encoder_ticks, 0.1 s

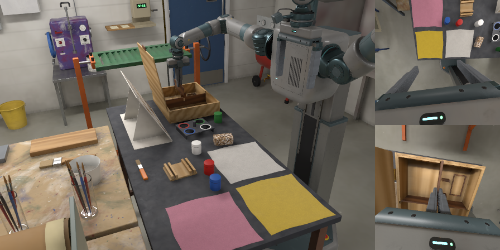R joints 71 101 -81 108 -90 79 -77, 357 -663 117, 0 0 -100, -99 11 0, 5. L joints 170 46 -139 126 -41 82 -127, 370 272 441, 0 0 -100, 0 -100 0, 128. Torso joints 752. Base. Camera 1091 976 791, -38 -80 -47, -89 45 -4
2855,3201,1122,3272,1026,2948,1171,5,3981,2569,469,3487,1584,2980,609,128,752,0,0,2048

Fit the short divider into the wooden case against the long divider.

2850,3198,1117,3273,1020,2941,1176,0,3981,2569,469,3487,1584,2980,609,128,752,0,0,2048
